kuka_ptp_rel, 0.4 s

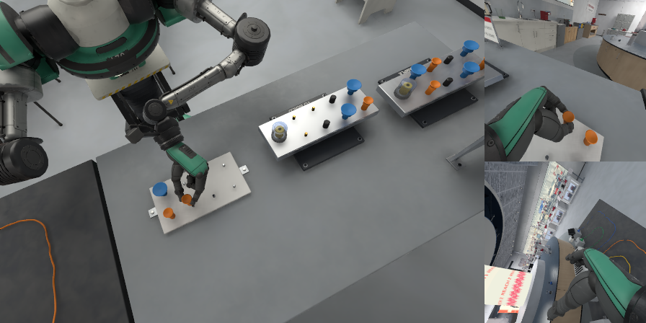R joints 79 18 13 126 -33 -107 96, 424 -485 493, 95 -30 10, -26 -91 -32, 96, tips 15 -12 123, 21 106 124, 4 106 125, -13 107 122, -28 104 102. L joints 84 27 -82 109 23 -85 137, 587 -27 60, 45 -51 -74, -74 -67 0, 5, tips 15 -32 124, 16 -59 125, 7 -44 66, -10 -41 59, -21 -40 53. Torso joints 186. Base. Camera 850 22 665, -41 17 -90, 53 85 -8

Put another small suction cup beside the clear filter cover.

L: PTP_REL {A1 1.34, A2 2.22, A3 2.44, A4 2.40, A5 2.61, A6 -1.72, A7 -1.71}
L: GRIP(0.0)
L: SET_ring({ring_x 0.4, ring_y -1.6, ring_z -1.0})
